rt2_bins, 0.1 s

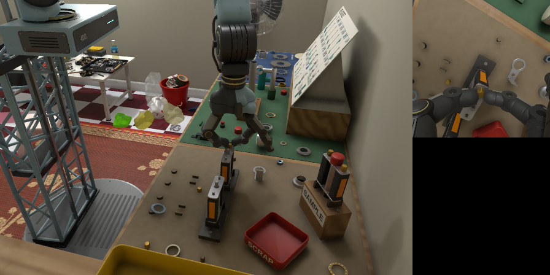R 617 -206 884, 0 0 -100, 95 30 0, 6, tips 0 -16 158, 30 107 170, 0 13 160, -30 103 172. Base. Camera 634 -916 1359, -10 84 -54, 99 12 0

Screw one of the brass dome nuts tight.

0 128 128 128 128 128 96 255 128 128 128 128 127 129 128 128 128 128 128 128 128 128 128
